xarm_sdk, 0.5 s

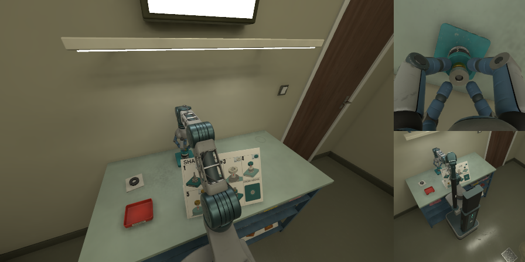R 711 -4 132, 0 0 -100, 43 90 0, 43, tips 0 -31 158, 31 0 157, 0 31 158, -31 0 157. Base. Camera 24 135 728, 79 -26 -56, -32 -95 0
arm.set_servo_cartesian([711.3, -3.6, 132.3, 179.9, 0.2, 154.3])
arm.set_gripper_position(229)
arm.move_thumb(0.0, -31.4, 157.9)
arm.move_index(31.0, 0.0, 157.4)
arm.move_middle(0.0, 30.9, 157.7)
arm.move_ring(-30.9, 0.0, 157.1)
base.move(0.0, 0.0, 0.0)

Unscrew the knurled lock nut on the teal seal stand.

arm.set_servo_cartesian([711.3, -3.5, 132.6, 179.8, 0.2, 90.8])
arm.move_thumb(0.0, -31.6, 157.8)
arm.move_index(30.8, 0.0, 157.4)
arm.move_middle(0.0, 30.8, 157.6)
arm.move_ring(-31.9, 0.0, 157.2)
base.move(0.1, 0.0, 0.0)
